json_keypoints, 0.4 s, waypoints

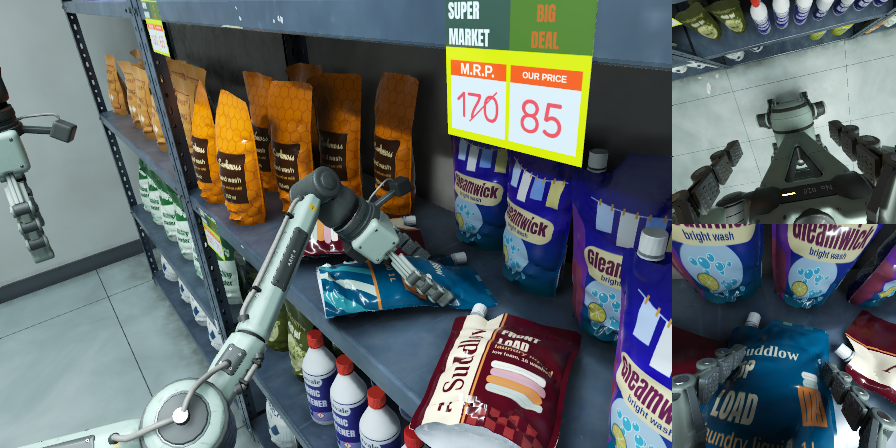R 826 -237 919, 62 -29 -73, -44 -90 -1, 108. L 332 15 1077, 0 0 -100, 0 -100 0, 116. Camera 371 -748 1379, 44 77 -46, 83 -54 -11
{"right": {"points": [751.9, -201.4, 1006.1, 853.9, -179.0, 919.0, 798.2, -294.1, 918.0]}, "left": {"points": [331.5, 15.1, 1196.9, 331.8, -53.2, 1077.2, 331.7, 82.8, 1076.7]}}

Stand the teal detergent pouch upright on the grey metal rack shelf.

{"right": {"points": [750.4, -202.8, 1005.2, 849.4, -184.9, 917.1, 798.1, -291.3, 916.9]}, "left": {"points": [333.3, 14.5, 1196.3, 333.4, -53.8, 1076.5, 333.2, 82.2, 1076.2]}}
